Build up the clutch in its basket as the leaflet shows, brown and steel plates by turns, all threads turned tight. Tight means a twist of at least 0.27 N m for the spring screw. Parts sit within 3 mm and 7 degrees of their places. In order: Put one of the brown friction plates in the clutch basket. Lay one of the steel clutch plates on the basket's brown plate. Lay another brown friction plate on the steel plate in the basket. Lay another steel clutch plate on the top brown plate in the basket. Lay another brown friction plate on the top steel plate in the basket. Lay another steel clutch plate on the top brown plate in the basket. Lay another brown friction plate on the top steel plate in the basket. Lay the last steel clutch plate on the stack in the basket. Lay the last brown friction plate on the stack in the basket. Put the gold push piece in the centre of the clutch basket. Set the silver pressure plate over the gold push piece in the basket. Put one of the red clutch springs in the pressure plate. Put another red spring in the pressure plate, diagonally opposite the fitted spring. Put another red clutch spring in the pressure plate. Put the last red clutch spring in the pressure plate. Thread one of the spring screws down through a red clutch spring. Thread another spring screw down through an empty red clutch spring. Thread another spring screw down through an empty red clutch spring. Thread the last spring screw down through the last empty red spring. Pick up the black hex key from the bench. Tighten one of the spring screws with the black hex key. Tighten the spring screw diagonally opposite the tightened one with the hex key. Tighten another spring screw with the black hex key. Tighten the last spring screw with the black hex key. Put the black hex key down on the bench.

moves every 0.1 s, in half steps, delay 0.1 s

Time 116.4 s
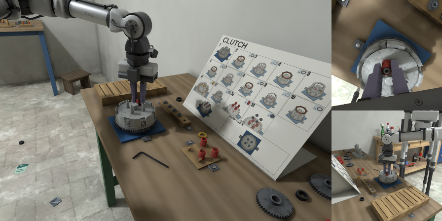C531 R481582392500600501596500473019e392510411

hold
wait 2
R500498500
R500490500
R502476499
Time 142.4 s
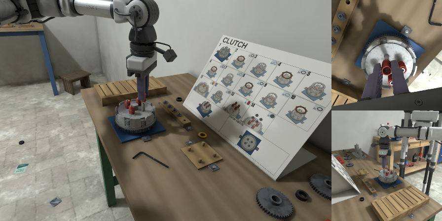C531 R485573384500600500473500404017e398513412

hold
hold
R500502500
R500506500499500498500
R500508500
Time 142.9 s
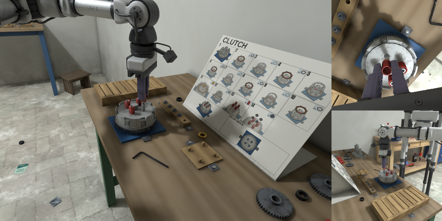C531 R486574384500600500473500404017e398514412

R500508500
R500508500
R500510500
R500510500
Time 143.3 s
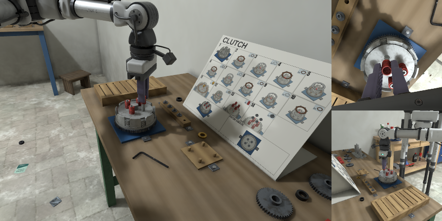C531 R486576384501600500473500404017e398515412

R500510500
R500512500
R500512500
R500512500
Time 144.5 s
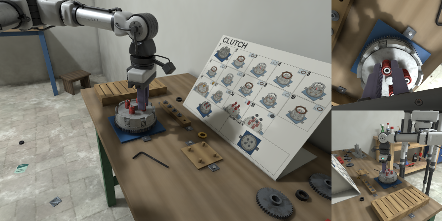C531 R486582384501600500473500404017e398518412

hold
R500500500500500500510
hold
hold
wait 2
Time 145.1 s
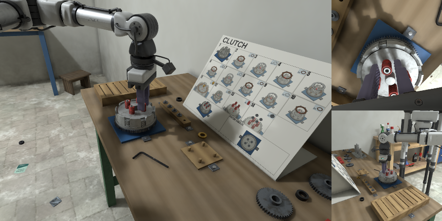C531 R486582384501600500473500404027e398518412

hold
R500494500
R500482500
R503470501500496500500e504480498
R508462503500490500500e508476498
R517468507500480500500e513474498
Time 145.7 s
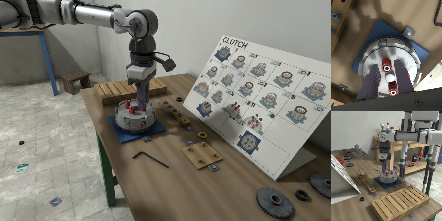C531 R486578384501600500475500403027e399515412

R525482510500470500500e520484499
R529496512500462500500e529496499
R530504511500460500500e525500501
R530508511500462500500
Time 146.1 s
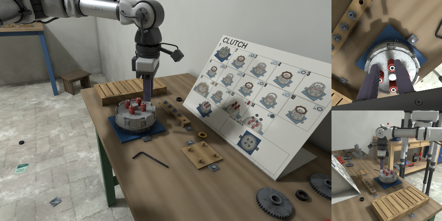C531 R491574386501600500496500400027e403513412

R530510511500462500500
R530510514500462500500
R530512514500462500500
R531512513500462500500
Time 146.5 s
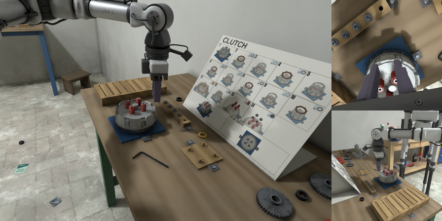C531 R497576389501600500522500403027e409514412

R530514511500460500500
R529516512502460499500e529498496
R529518512502462499500
R531518513500462500500
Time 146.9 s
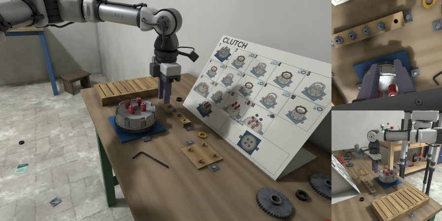C531 R503580391501600500548500412027e414515411

R531520513500462500500
R530522514500462500500
R529524512500462500500
R530526511500462500500
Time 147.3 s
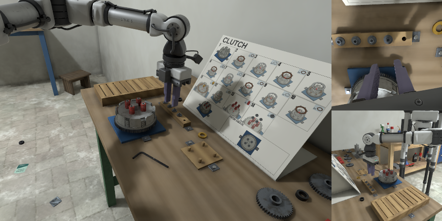C531 R509584394500600500569500428027e420518411

R530530511500462500500e529510495
R526528512502464499500
R521524510502472499500
R514516506500482500500
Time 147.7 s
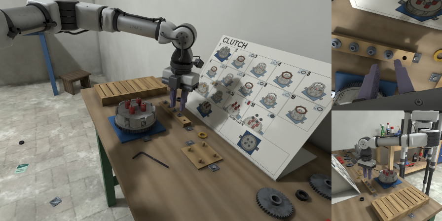C531 R514589396500600501585500448027e425520410

hold
hold
hold
hold
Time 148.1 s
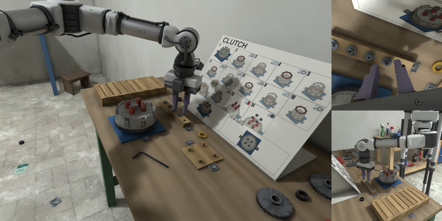C531 R516591396500600500588500453027e426521409

hold
R500508500500500500492
R500514500
R502520499
R503518501
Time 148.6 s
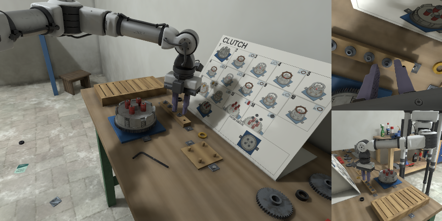C531 R516593396500600500588500453019e426522409

R500514500
hold
hold
hold
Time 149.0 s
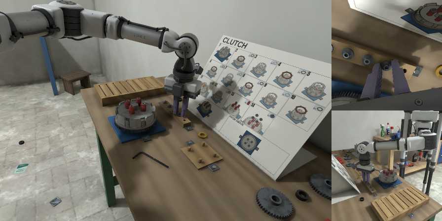C531 R516595396500600500588500453019e426523409

hold
hold
R500500500500500500482
hold
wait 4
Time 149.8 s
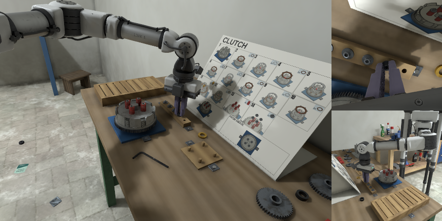C531 R516595396500600500588500453009e426523409

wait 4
R500494500
R500482500
R497466499500496500500
R491452496500488500500e487470502
R483448493500478500500e481466503
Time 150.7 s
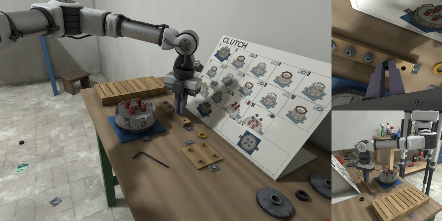C531 R516590396500600500589500454009e425520410

R475454490500468500500e475468504
R471464488501464502500
R470470486501462502500
R470474486500460500500
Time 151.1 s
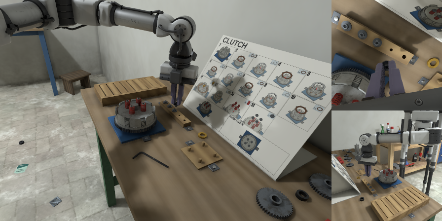C531 R511582394500600501597500474009e420515410

R469478487500460500500
R469478487500460500500
R469480487500460500500e471478501
R470482489500460500500e473478500
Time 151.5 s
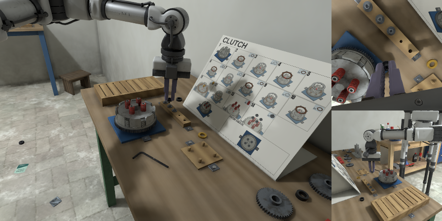C531 R504577391500600501600500502009e415511411

R470484489498462501500e473480500
R469486487498462501500
R469486487500460500500
R469488487500460500500
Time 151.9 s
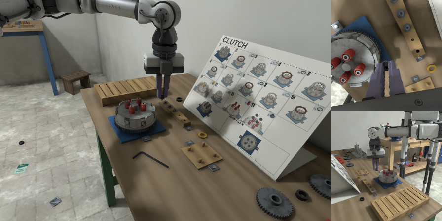C531 R498574389500600500596500529009e409508411

R469490487500460500500
R469492487501462502500
R469494487501462502500
R470496486500462500500e478484496
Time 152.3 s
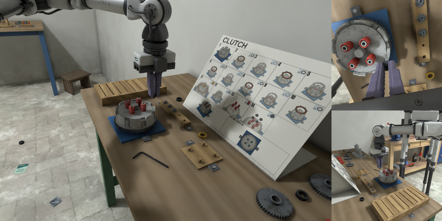C531 R492572386500600501584500554009e404506410

R471502488500462500500e471484497
R475508490500466500500
R481512494498476501500
R489512496498486501500
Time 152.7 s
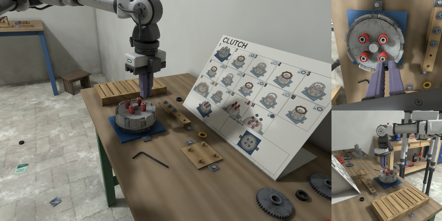C531 R486572384500600500568500573009e399504410

R496510497
hold
hold
R500500500
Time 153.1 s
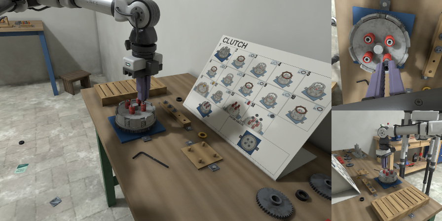C531 R486574384499600500565501576009e399504410

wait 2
R500502500502500499500
R500504500
R500506500501500497500
R500506500
R500506500
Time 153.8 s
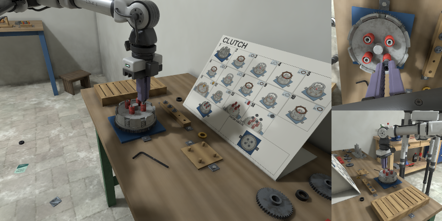C531 R486575384501600500566499576009e398505410

R500506500
R500508500
R500508500
R500506500
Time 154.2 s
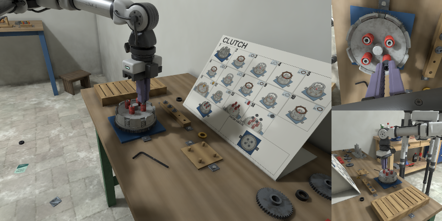C531 R486576384501600500566499576009e399506410

R500500500
hold
hold
hold
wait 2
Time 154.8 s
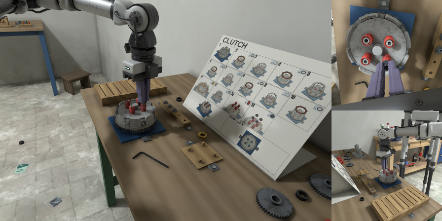C531 R486576384501600500565499576009e399506410

R500500500500546500500
R500500500500590500500e499514503
R498500501500616500500
R500500500500618500500e499516503
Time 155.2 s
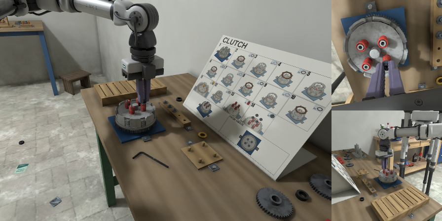C531 R486576384501600500593499536009e398508411

R500500500500618500500
R500500500500618500500e499514503
R501500502500618500500
R501500502500618500500e501512502
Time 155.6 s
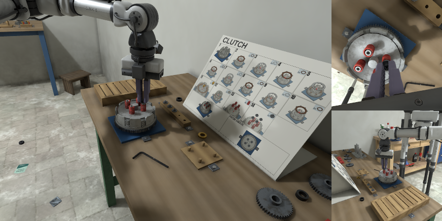C531 R485576384501600500590499457009e398512411

R501500502502618499500
R501500502502618499500e498508501
R501500502500618500500
R500500500500618500500e503514501
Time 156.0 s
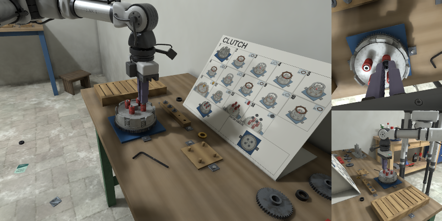C531 R485576384501600500531500405009e398514412

R500500500500618500500e496510502
R502502499500618500500
R502500499500618500500e503510501
R502500499499618498500
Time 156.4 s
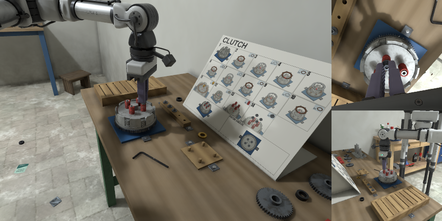C531 R485576384500600500452500412009e398517412

R500500500499620498500e500512500
R500502500500620500500
R500502500500618500500e504508500
R500502500500618500500
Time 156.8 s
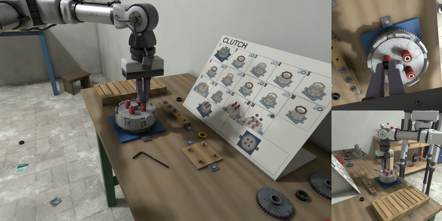C531 R485576384501600500403501475009e398519412

R499502498500618500500e500504500
R499502498500618500500
R499502498500618500500e500506500
R499502498500618500500
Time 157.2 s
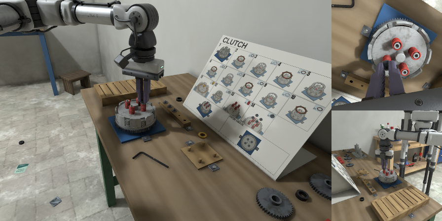C531 R486576384501600500415501553009e398520412

R500502500500618500500e500506500
R498502501499620503500
R498502501499620503500e504504500
R498502501500610500500
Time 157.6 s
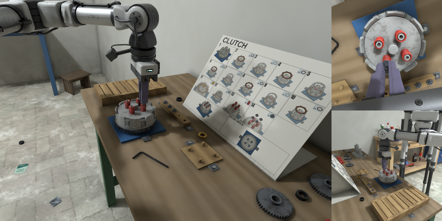C531 R486576384500600500481500598009e399522412

R498502501500572500500
R498502501500532500500
hold
hold
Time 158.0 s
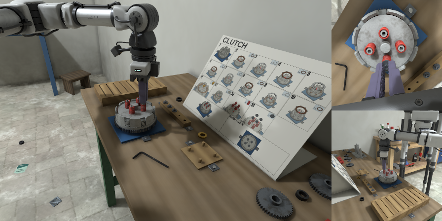C531 R486576384501600500514500599009e398523412

R498502501501498502510
R498502501501498502506
hold
hold
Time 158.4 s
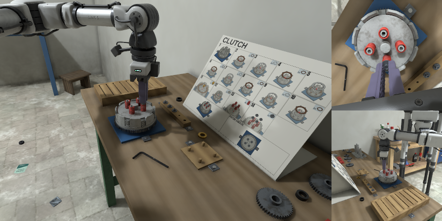C531 R486576384501600500514499599009e399523412

hold
hold
R500498500500492500500
R500498500500454500500e500492500
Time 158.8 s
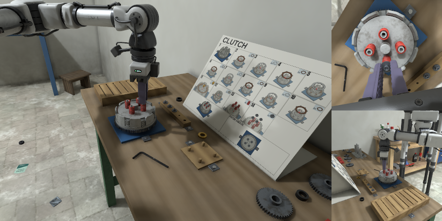C531 R485577384500600501512499599015e399523412

R500500500500412500500
R500500500500388500500e496488500
R500502500500382500500
R500500500500380500500
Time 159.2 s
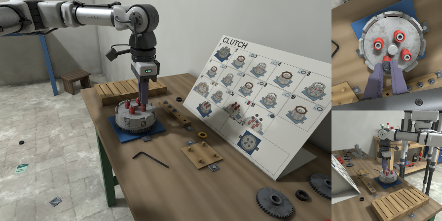C531 R485577384500600500447500585015e398521412

R500498500500380500500e500494500
R500500500500382500500
R500500500500382500500e496488500
R500502500500382500500
